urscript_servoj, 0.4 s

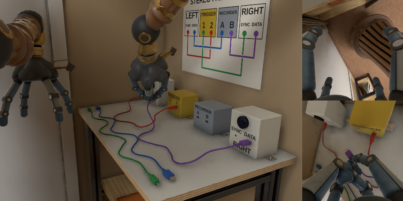R joints 16 88 -132 105 26 -39 -90, 648 88 890, 43 38 -82, -62 -54 -57, 0, tips 0 18 151, 10 1 179, 0 -24 110, -10 1 179. L joints 89 -45 -45 137 -29 -109 36, 313 248 861, -7 -15 -99, 11 -98 14, 195, tips 0 110 179, 110 0 179, 0 -110 179, -110 0 179. Torso joints 463. Base. Camera 1 -575 1127, 68 69 -26, 71 -70 0
servoj([0.2769, 1.5274, -2.3006, 1.8351, 0.4592, -0.6854, -1.5729]) # right
rq_move(255) # right
set_thumb([0.000, 0.018, 0.151]) # right
set_index([0.010, 0.001, 0.179]) # right
set_middle([0.000, -0.024, 0.110]) # right
set_ring([-0.010, 0.001, 0.179]) # right
servoj([1.5572, -0.7922, -0.7786, 2.3942, -0.5112, -1.9063, 0.6336]) # left
rq_move(0) # left
set_thumb([0.000, 0.110, 0.179]) # left
set_index([0.110, 0.000, 0.179]) # left
set_middle([0.000, -0.110, 0.179]) # left
set_ring([-0.110, 0.000, 0.179]) # left
set_torso([0.463])
set_base([0.000, 0.000, 0.0000])

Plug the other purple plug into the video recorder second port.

servoj([0.3611, 1.4713, -2.2645, 1.9434, 0.4216, -0.9545, -1.4000]) # right
set_thumb([0.000, 0.023, 0.146]) # right
set_index([-0.002, 0.002, 0.171]) # right
set_middle([0.000, -0.026, 0.113]) # right
set_ring([0.003, -0.001, 0.171]) # right
set_base([0.000, 0.000, -0.0004])
